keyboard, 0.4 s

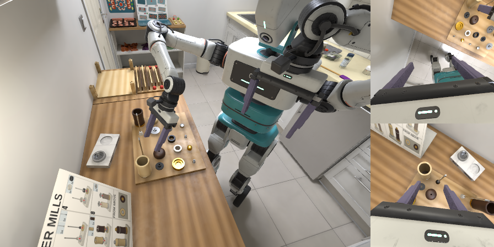R -117 569 450, -36 90 -26, -61 -1 80, 78. L 250 337 354, 0 100 0, -73 0 69, 128. Base. Camera 719, 3 71 70, 100 -4 0

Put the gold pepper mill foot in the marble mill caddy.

R> d92 f11 s9 q5
